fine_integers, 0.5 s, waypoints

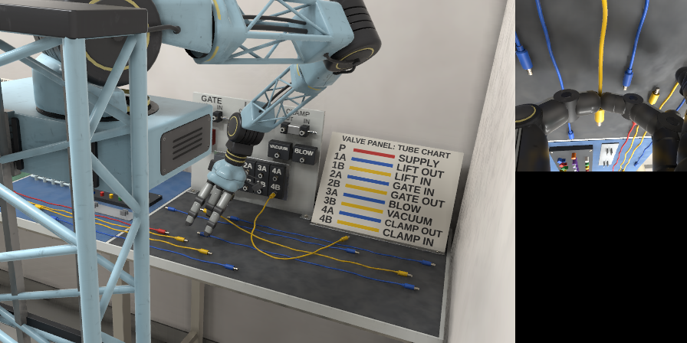R 701 123 904, -8 26 -96, -100 0 9, 0, tips 0 -12 158, 30 95 176, 0 8 161, -30 97 176. Camera -487 -442 1528, 88 33 -34, 37 -93 6
70067,12307,90413,-21051,21238,3778,0,0,-1234,15819,3034,9460,17628,0,778,16093,-3034,9658,17551

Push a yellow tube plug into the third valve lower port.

71244,11529,90767,-18376,23558,3585,0,0,-448,15326,3034,9546,17578,0,-571,15244,-3034,9605,17567
